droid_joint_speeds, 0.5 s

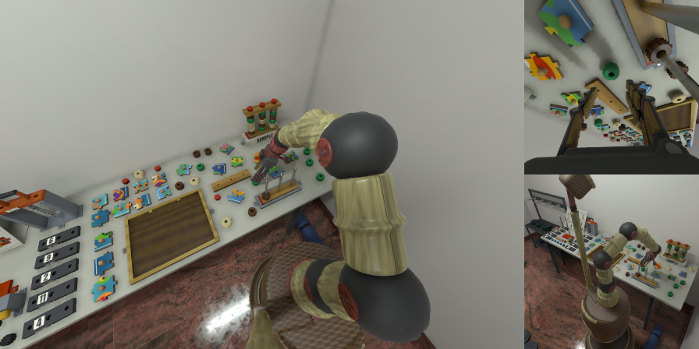R joints -1 -5 52 89 37 43 -104, 544 128 98, 8 41 -91, -98 21 1, 60. Torso joints 91. Base. Head -9 56. Camera 46 181 831, 55 -9 -83, -16 -99 0

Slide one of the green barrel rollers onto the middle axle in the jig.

[0.00, 0.12, 0.14, -0.08, 0.13, -0.15, -0.18, 0.54, 0.000, 0.000, 0.000, 0.000, 0.00, 0.00]
